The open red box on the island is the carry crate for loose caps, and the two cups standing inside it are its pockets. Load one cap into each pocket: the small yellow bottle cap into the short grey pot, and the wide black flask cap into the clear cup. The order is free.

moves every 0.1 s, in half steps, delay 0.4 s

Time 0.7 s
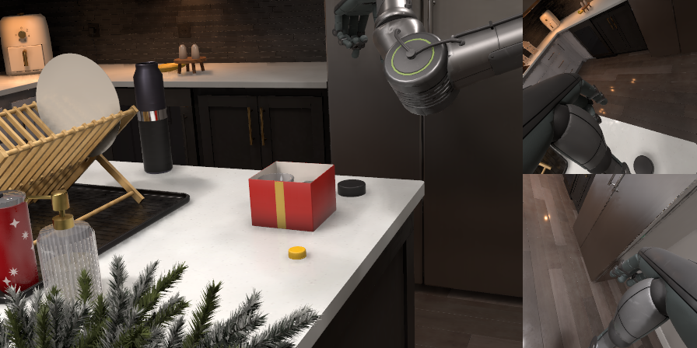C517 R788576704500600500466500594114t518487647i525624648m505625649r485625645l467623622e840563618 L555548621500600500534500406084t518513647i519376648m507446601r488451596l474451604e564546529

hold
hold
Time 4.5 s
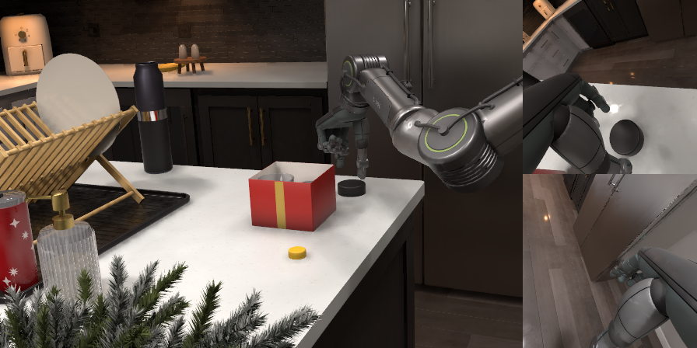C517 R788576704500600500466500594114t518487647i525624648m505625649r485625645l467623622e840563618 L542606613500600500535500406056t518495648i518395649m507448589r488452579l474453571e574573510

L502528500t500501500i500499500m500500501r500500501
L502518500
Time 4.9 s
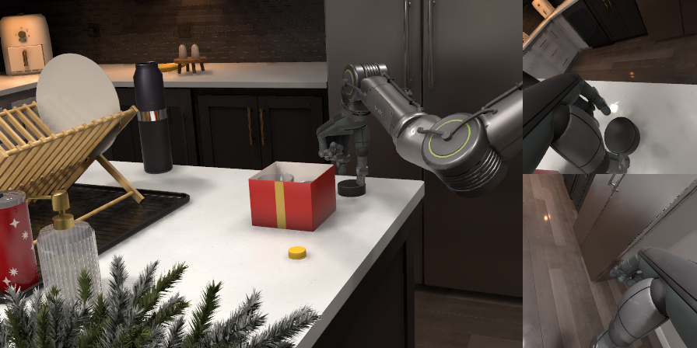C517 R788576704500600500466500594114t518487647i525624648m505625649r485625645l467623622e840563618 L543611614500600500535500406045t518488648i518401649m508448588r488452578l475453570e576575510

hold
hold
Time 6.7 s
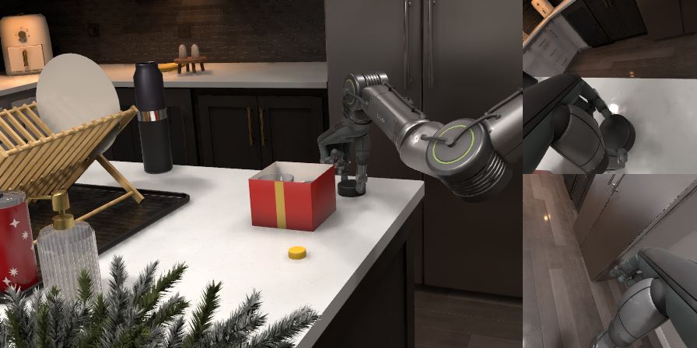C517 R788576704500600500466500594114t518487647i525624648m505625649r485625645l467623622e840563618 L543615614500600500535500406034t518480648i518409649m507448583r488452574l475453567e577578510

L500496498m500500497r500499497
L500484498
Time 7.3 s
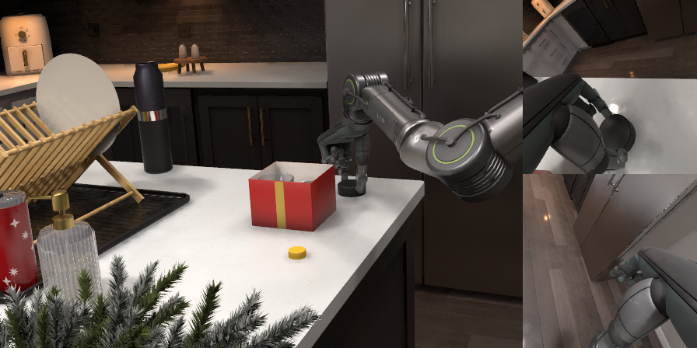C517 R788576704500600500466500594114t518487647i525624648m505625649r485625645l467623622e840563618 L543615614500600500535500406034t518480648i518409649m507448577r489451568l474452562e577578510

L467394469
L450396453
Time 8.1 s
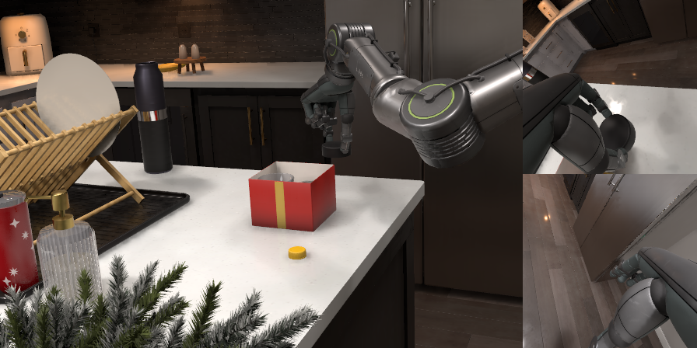C517 R788576704500600500466500594114t518487647i525624648m505625649r485625645l467623622e840563618 L533589605500600500535500406035t518480648i518409649m507446574r488449566l474450560e566561503

L413506418
L424514428
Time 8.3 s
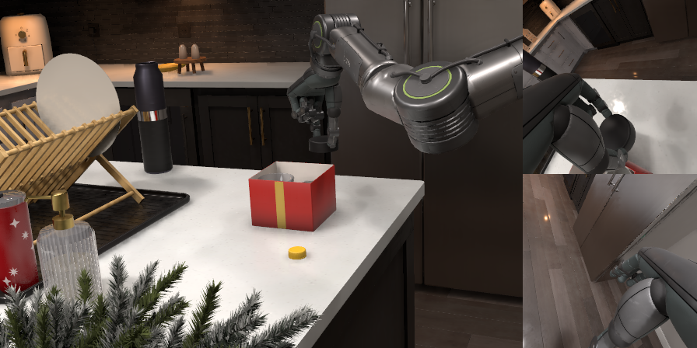C517 R788576704500600500466500594114t518487647i525624648m505625649r485625645l467623622e840563618 L526585598500600500535500406035t518480648i518409649m507446574r488449566l474450560e562553497

L438518439
L455516454
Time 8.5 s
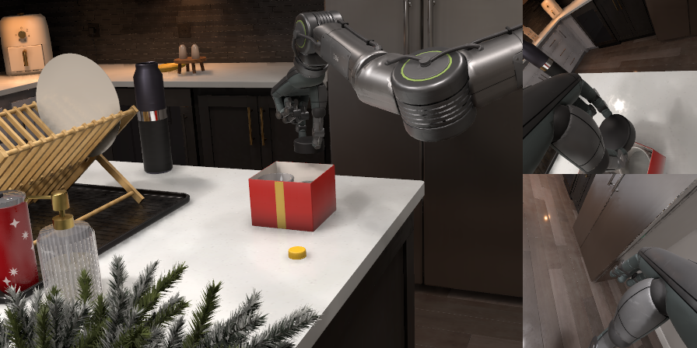C517 R788576704500600500466500594114t518487647i525624648m505625649r485625645l467623622e840563618 L518584591500600500535500406035t518480648i518409649m507446574r488449566l474450560e560547491

L469512468
L485506482
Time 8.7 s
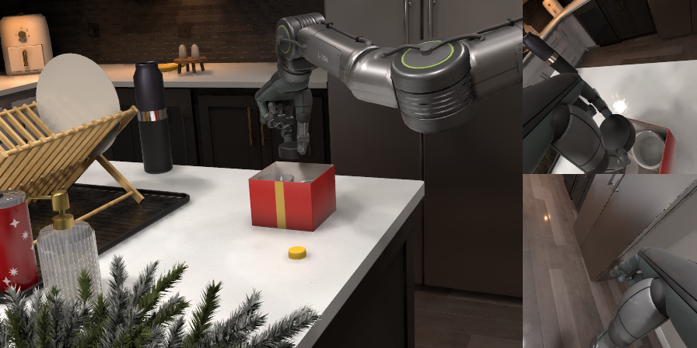C517 R788576704500600500466500594114t518487647i525624648m505625649r485625645l467623622e840563618 L510584584500600500535500406035t518480648i518409649m507446574r488449566l474450560e559543487

hold
hold
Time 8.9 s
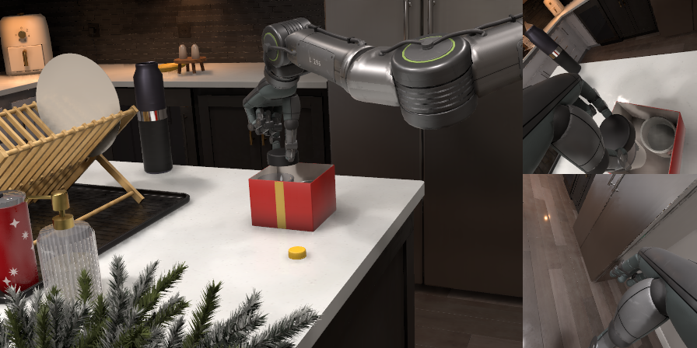C517 R788576704500600500466500594114t518487647i525624648m505625649r485625645l467623622e840563618 L505586580500600500535500406035t518480648i518409649m507446574r488449566l474450560e558541485

L502496498
hold
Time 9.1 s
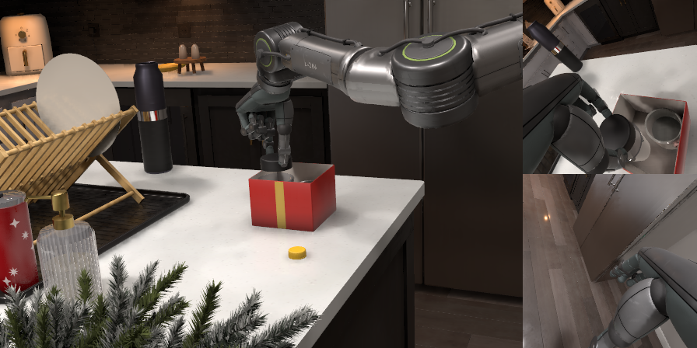C517 R788576704500600500466500594114t518487647i525624648m505625649r485625645l467623622e839563618 L502588577500600500535500406035t518480648i518409649m507446574r488449566l474450560e558541484

hold
hold
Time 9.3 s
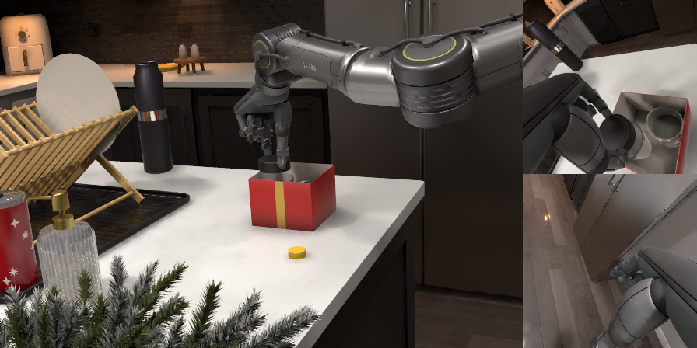C517 R788576704500600500466500594114t518487647i525624648m505625649r485625645l467623622e839563618 L501588577500600500535500406035t518480648i518409649m507446574r488449566l474450560e558541483

hold
L506496499
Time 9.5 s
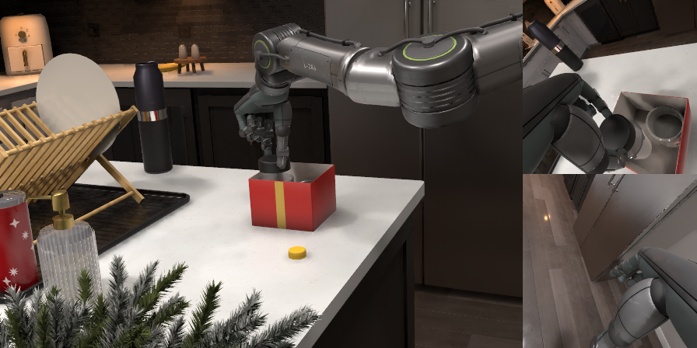C517 R788576704500600500466500594114t518487647i525624648m505625649r485625645l467623622e839563618 L501588576500600500535500406035t518480648i518409649m507446574r488449566l474450560e558541483

hold
hold
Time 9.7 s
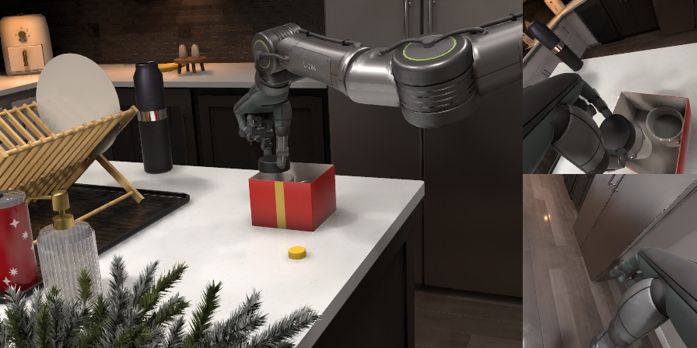C517 R788576704500600500466500594114t518487647i525624648m505625649r485625645l467623622e839563618 L501588576500600500535500406035t518480648i518409649m507446574r488449566l474450560e558540483

hold
L502502500
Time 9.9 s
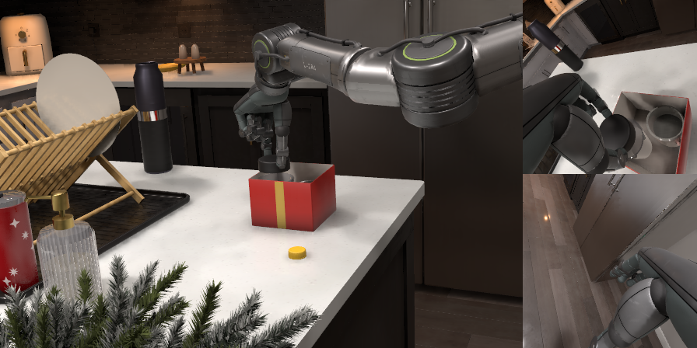C517 R788576704500600500466500594114t518487647i525624648m505625649r485625645l467623622e839563618 L501588576500600500535500406035t518480648i518409649m507446574r488449566l474450560e558540483

L502508500
L504516499
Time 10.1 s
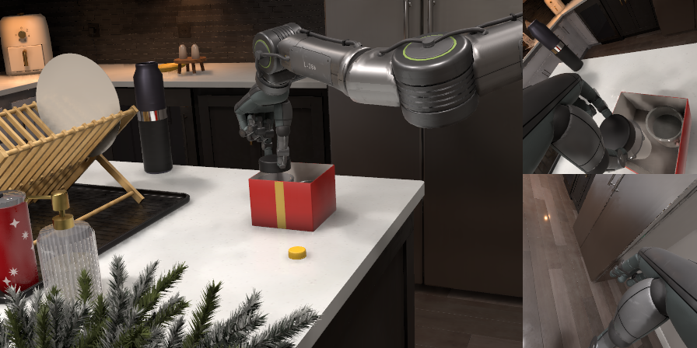C517 R788576704500600500466500594114t518487647i525624648m505625649r485625645l467623622e839563618 L502588577500600500535500406035t518480648i518409649m507446574r488449566l474450560e558540483

L504520499
L504520497t502486498
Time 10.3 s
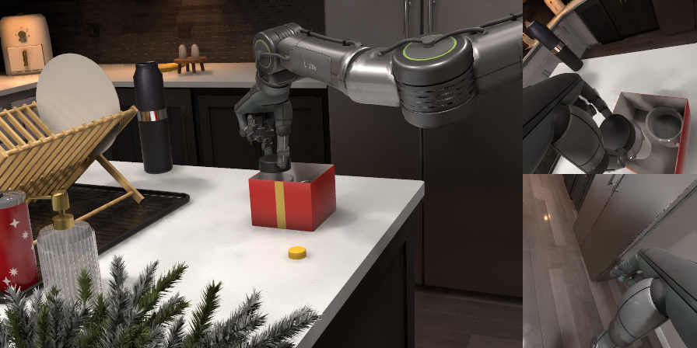C517 R788576704500600500466500594114t518487647i525624648m505625649r485625645l467623622e840563618 L502588577500600500535500406035t518480648i518409649m507446574r488449566l474450560e558540483

L502516498
L502512498
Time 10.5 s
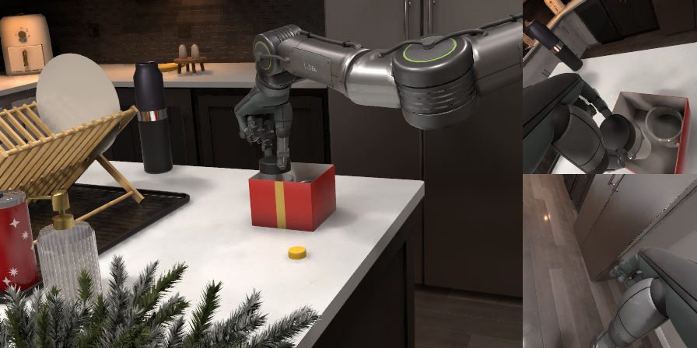C517 R788576704500600500466500594114t518487647i525624648m505625649r485625645l467623622e840563618 L502589577500600500535500406035t518480648i518409649m507446574r488449566l474450560e558541484

L502508498
hold
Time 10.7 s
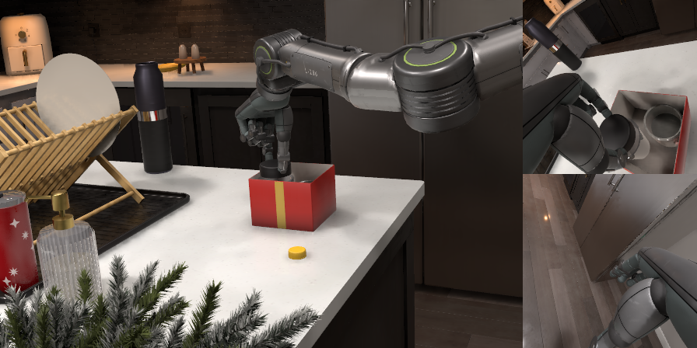C517 R788576704500600500466500594114t518487647i525624648m505625649r485625645l467623622e840563618 L502591577500600500535500406035t518480648i518409649m507446574r488449566l474450560e559542484

L504500497
hold
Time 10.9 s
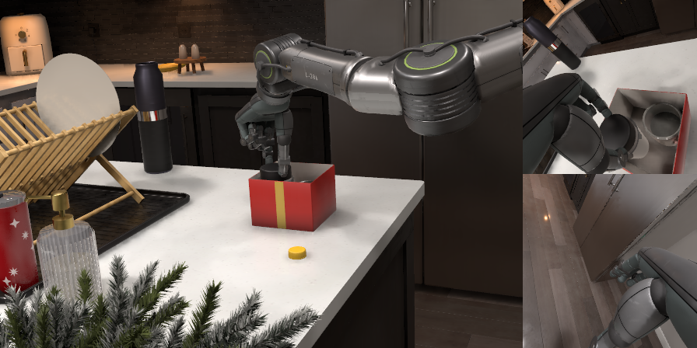C517 R788576704500600500466500594114t518487647i525624648m505625649r485625645l467623622e840563618 L502593577500600500535500406035t519480648i518409649m507446574r488449566l474450560e559543484

hold
hold
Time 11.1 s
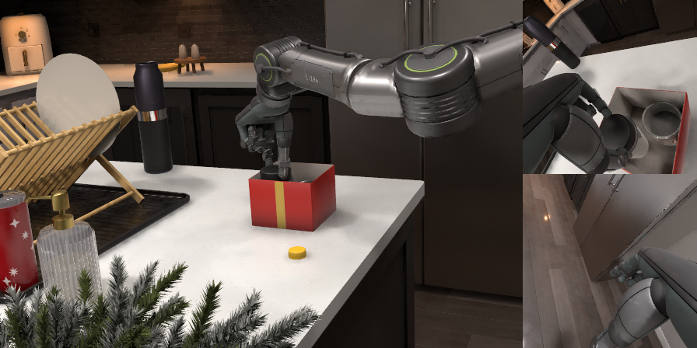C517 R788576704500600500466500594114t518487647i525624648m505625649r485625645l467623622e839563618 L502594577500600500535500406035t519480648i518409649m507446574r488449566l474450560e559544484

Lt500490499i500510499
Lt500497500i500503500
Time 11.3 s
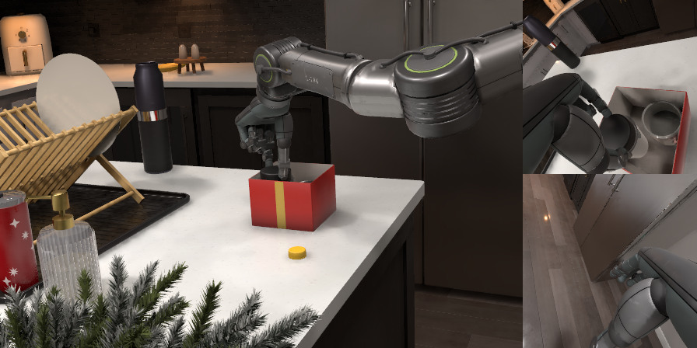C517 R788576704500600500466500594114t518487647i525624648m505625649r485625645l467623622e839563618 L502594577500600500535500406035t519480648i518409649m507446574r488449566l474450560e559544484

Lt500501500i501500500
Li501500500
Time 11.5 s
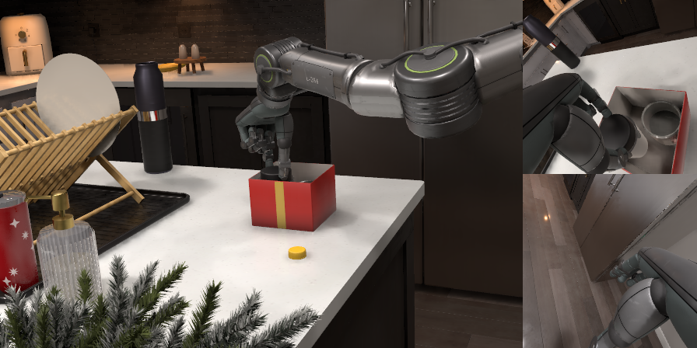C517 R788576704500600500466500594114t518487647i525624648m505625649r485625645l467623622e839563618 L502594577500600500535500406035t519480648i518409649m507446574r488449566l474450560e559544484

Lt500501500i500499500
hold
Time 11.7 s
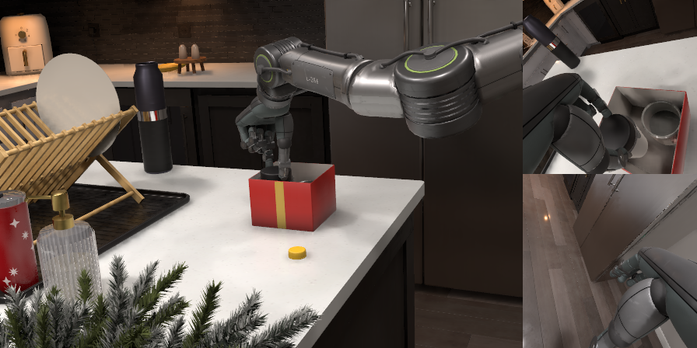C517 R788576704500600500466500594114t518487647i525624648m505625649r485625645l467623622e839563618 L502594577500600500535500406036t519480648i518408649m507446574r488449566l474450560e559544484

Lt500503500i500497500
hold
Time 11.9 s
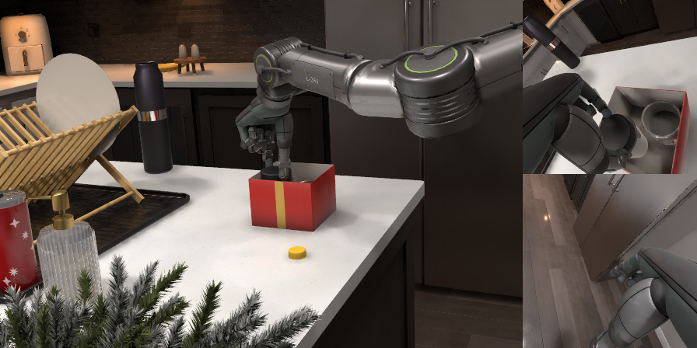C517 R788576704500600500466500594114t518487647i525624648m505625649r485625645l467623622e839563618 L502594577500600500535500406037t519482648i518407649m507446574r488449566l474450560e559544484

Lt500502500m500501502r500501502l500501502
Lm500501506
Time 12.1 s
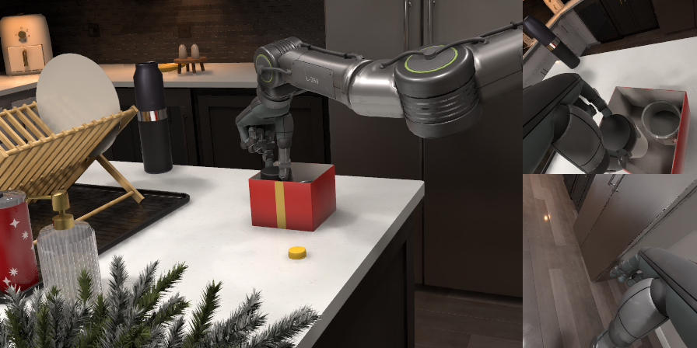C517 R788576704500600500466500594114t518487647i525624648m505625649r485625645l467623622e839563618 L502594577500600500535500406038t519483648i518407649m507446574r488449566l474450560e559544484

Lt499500500m500501507r500502507l501502506
Lm500500507r500501505l502503505
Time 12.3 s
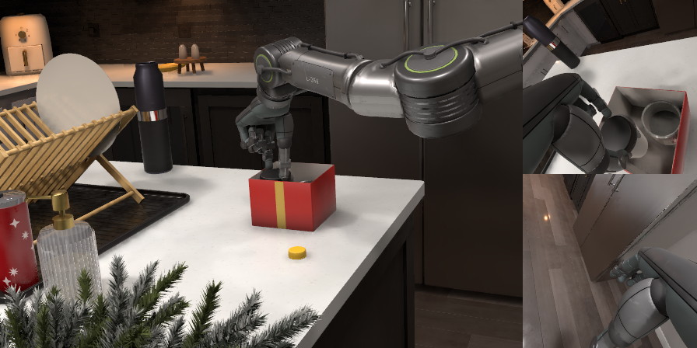C517 R788576704500600500466500594114t518487647i525624648m505625649r485625645l467623622e839563618 L502594577500600500535500406040t519484648i518405649m507446574r488449566l474450560e559544484

Lt499500500m500500507r500503505l501502506
Lm500501506r500502504l501501505
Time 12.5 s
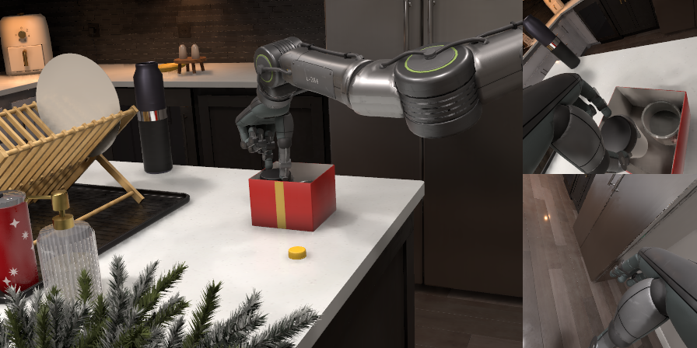C517 R788576704500600500466500594114t518487647i525624648m505625649r485625645l467623622e839563618 L502594577500600500535500406042t519485648i518404649m507447575r488450568l473451561e559544484

Lr500502504l500500503
Lm500501502l500500502
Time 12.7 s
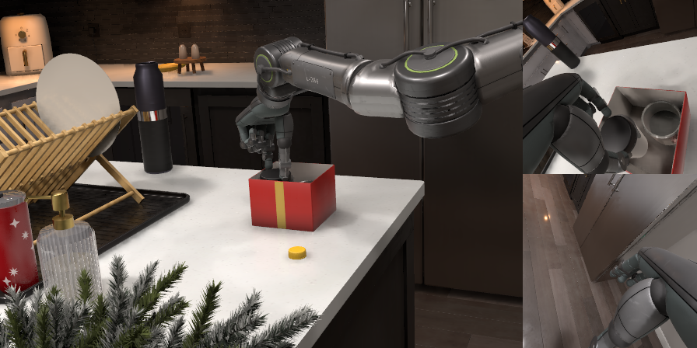C517 R788576704500600500466500594114t518487647i525624648m505625649r485625645l467623622e839563618 L502594577500600500535500406042t518485648i518404649m507447581r488451571l474452564e559544484

Lm500500501r500499502
L502490498
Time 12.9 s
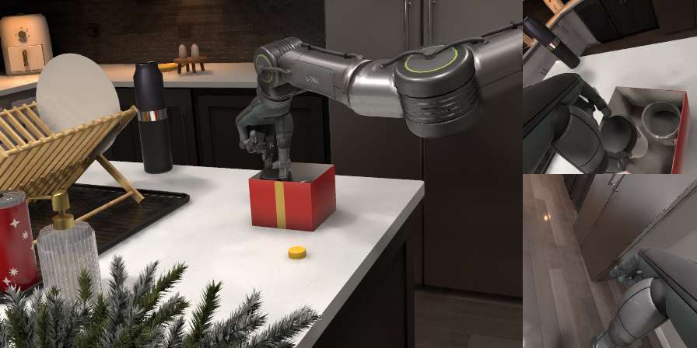C517 R788576704500600500466500594114t518487647i525624648m505625649r485625645l467623622e839563618 L502594577500600500535500406042t518485648i518404649m507447585r488452574l475454568e559544484

L502478498r500499501
L504466487
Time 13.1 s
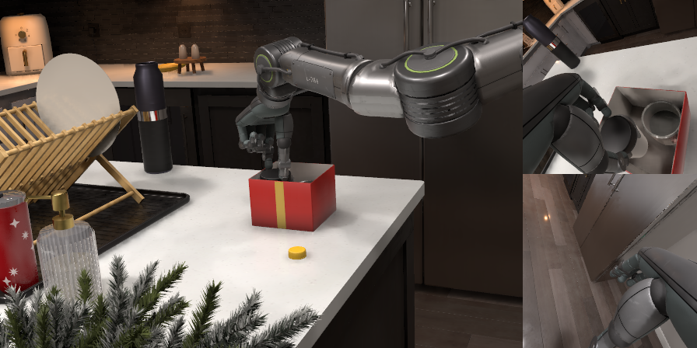C517 R788576704500600500466500594114t518487647i525624648m505625649r485625645l467623622e839563618 L502594577500600500535500406041t518485648i518404649m507448587r488453577l475454570e559544484

L509460464
L512466435
